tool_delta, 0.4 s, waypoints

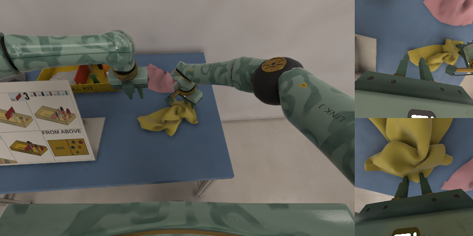R 58 576 449, 16 97 17, -75 0 66, 28. L -149 444 384, -1 99 14, 100 1 7, 29. Base. Head 0 57. Camera 593, 0 84 54, 100 0 0

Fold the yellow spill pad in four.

R500501503500500500490 L500500500 B500500500
